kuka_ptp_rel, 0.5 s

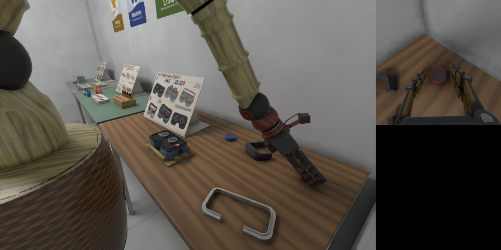R joints 9 24 62 64 -118 19 -42, 738 -189 34, 55 -37 -75, -56 -83 1, 66. Torso joints 254. Camera 236 -450 407, 35 85 -41, 91 -40 -6

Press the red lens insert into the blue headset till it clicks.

PTP_REL {A1 0.06, A2 0.21, A3 0.34, A4 -0.44, A5 -0.38, A6 0.03, A7 0.35}
